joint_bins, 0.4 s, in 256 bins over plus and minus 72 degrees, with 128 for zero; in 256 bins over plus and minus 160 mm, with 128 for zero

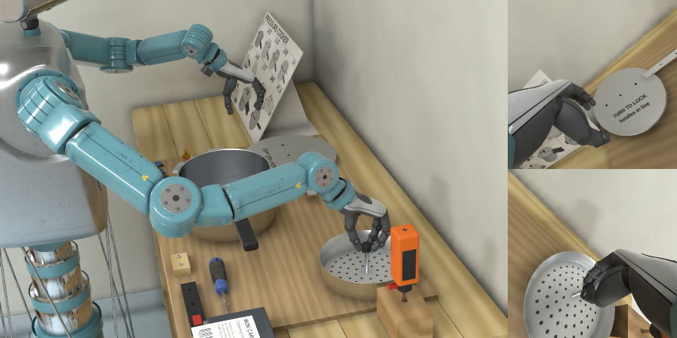R joints 49 43 -31 67 43 -59 13, 618 -434 83, -1 0 -100, 99 -12 0, 11, tips 15 31 124, 24 56 125, 6 60 125. L joints 61 37 -55 103 36 -83 50, 562 182 165, 0 0 -100, -100 3 0, 59, tips 15 -10 125, 21 -84 126, 4 -85 125. Torso joints 327. Base. Camera 15 -1675 994, 26 85 -46, 94 -32 -7

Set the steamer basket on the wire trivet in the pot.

128 129 128 130 128 126 129 0 129 133 126 127 125 127 128 125 127 128 128 128 128 128 128 128 159 128 128 128 128 128 128 128 128 128 128 128 128 128
